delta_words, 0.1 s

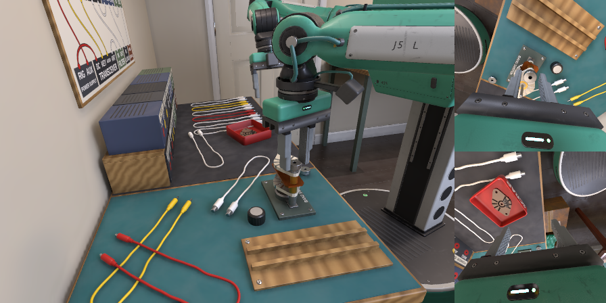R 124 221 818, 5 96 -26, 99 -1 15, 80. L 109 245 427, 1 100 -1, -89 0 -45, 33. Base. Camera 359, -3 46 89, 100 7 0

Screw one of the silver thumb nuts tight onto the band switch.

R right 0 L right 0 ccw 16 close 19 B500500500
